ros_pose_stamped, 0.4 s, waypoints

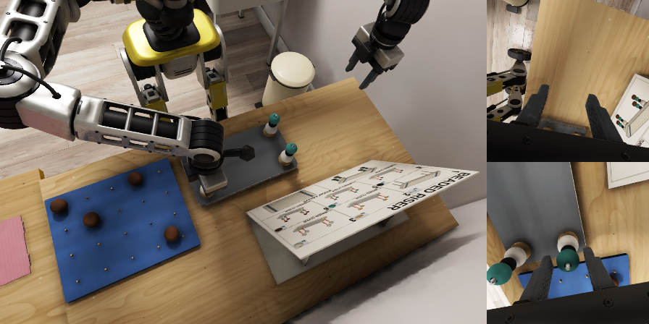R 467 -92 91, -1 0 -100, 100 0 -1, 44. L 377 370 175, 0 0 -100, 100 4 0, 53. Base. Camera 682 -173 740, -32 26 -91, 42 90 11
right_pose: {position: {x: 0.4666, y: -0.0920, z: 0.0907}, orientation: {x: -0.709, y: -0.706, z: 0.001, w: 0.003}}
right_gripper: {position: 0.0435}
left_pose: {position: {x: 0.3767, y: 0.3702, z: 0.1754}, orientation: {x: -0.692, y: -0.722, z: 0.001, w: 0.000}}
left_gripper: {position: 0.0525}
base: {forward: 0.0000, left: 0.0000, turn_left: 0.000}

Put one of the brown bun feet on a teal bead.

right_pose: {position: {x: 0.4676, y: -0.0937, z: 0.1091}, orientation: {x: -0.708, y: -0.706, z: 0.001, w: 0.003}}
left_pose: {position: {x: 0.3768, y: 0.3705, z: 0.1756}, orientation: {x: -0.692, y: -0.722, z: 0.001, w: 0.000}}
base: {forward: -0.0001, left: 0.0000, turn_left: 0.000}
